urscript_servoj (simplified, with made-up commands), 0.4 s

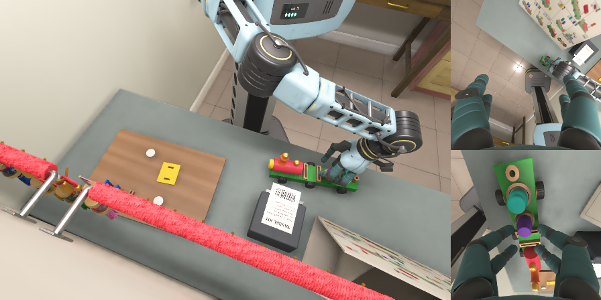R joints 85 -3 -105 60 95 -91 96, 470 2 851, -16 -23 -96, 84 -55 -1, 35, tips 18 -26 131, 19 26 131, -19 22 130, -19 -22 130. L joints 140 12 -139 41 -35 108 -73, 539 208 1261, 0 0 -100, 0 -100 0, 112, tips 19 66 131, 19 -66 131, -19 -66 131, -19 66 131. Torso joints 684. Base. Camera 694 -369 1463, -49 14 -86, 23 97 3
right: servoj([1.4828, -0.0440, -1.8250, 1.0441, 1.6527, -1.5863, 1.6700])
right: rq_move(174)
right: set_thumb([0.018, -0.026, 0.131])
right: set_index([0.019, 0.026, 0.131])
right: set_middle([-0.019, 0.022, 0.130])
right: set_ring([-0.019, -0.022, 0.130])
left: servoj([2.4429, 0.2010, -2.4220, 0.7178, -0.6035, 1.8880, -1.2772])
left: rq_move(0)
left: set_thumb([0.019, 0.066, 0.131])
left: set_index([0.019, -0.066, 0.131])
left: set_middle([-0.019, -0.066, 0.131])
left: set_ring([-0.019, 0.066, 0.131])
set_torso([0.684])
set_base([0.000, 0.000, 0.0000])

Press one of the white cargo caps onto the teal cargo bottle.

right: servoj([1.5942, 0.2237, -1.8095, 1.3311, 1.6559, -1.5884, 1.3102])
right: rq_move(177)
right: set_thumb([0.018, -0.025, 0.131])
right: set_index([0.019, 0.025, 0.131])
right: set_middle([-0.019, 0.025, 0.131])
right: set_ring([-0.019, -0.026, 0.131])
left: servoj([2.4450, 0.2040, -2.4223, 0.7274, -0.6035, 1.8826, -1.2742])
set_torso([0.685])
set_base([0.000, 0.000, -0.0001])
